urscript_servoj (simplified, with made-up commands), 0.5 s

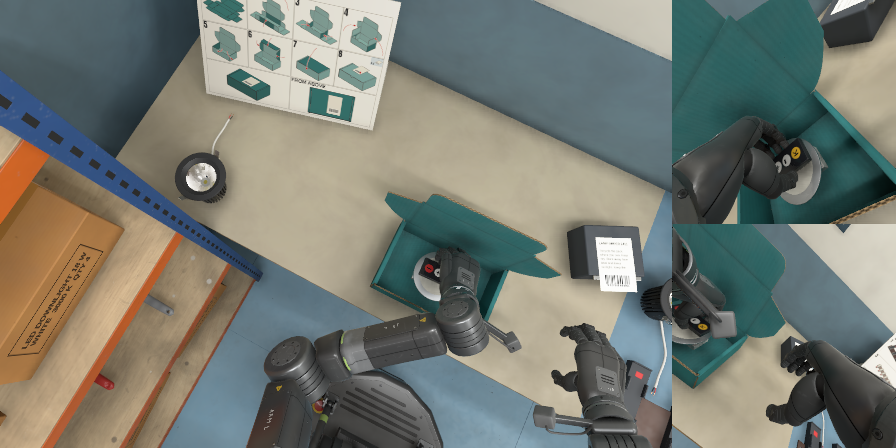R joints 30 20 -27 127 14 -100 30, 455 -131 942, 13 2 -99, 98 13 14, 59, tips 15 9 125, 21 84 125, 4 84 125, -12 85 122, -27 87 109. L joints 37 13 -44 99 3 -93 39, 514 86 838, 0 14 -99, -100 1 0, 35, tips 15 -23 124, 21 -73 125, 4 -73 125, -12 -69 121, -28 -71 109. Torso joints 300. Base. Camera 318 263 1762, 21 9 -97, 44 -90 1
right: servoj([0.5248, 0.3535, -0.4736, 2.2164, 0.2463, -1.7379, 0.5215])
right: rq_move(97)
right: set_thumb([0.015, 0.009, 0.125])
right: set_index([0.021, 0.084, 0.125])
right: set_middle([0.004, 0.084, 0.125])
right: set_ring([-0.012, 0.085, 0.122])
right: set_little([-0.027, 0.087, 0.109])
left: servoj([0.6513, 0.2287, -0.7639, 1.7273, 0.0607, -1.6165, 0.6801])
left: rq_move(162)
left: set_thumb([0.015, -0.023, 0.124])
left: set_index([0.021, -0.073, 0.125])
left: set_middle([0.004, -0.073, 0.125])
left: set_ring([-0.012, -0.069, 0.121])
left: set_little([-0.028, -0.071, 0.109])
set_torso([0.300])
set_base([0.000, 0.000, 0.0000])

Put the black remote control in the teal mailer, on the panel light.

right: servoj([0.5238, 0.3535, -0.4737, 2.2155, 0.2462, -1.7363, 0.5214])
right: rq_move(96)
right: set_ring([-0.012, 0.084, 0.122])
left: servoj([0.6242, 0.2333, -0.7738, 1.6915, 0.0485, -1.5563, 0.6924])
left: rq_move(202)
left: set_thumb([0.016, -0.039, 0.119])
left: set_index([0.020, -0.063, 0.123])
left: set_middle([0.004, -0.067, 0.123])
left: set_ring([-0.012, -0.066, 0.121])
left: set_little([-0.028, -0.070, 0.109])
set_base([0.000, 0.000, -0.0003])
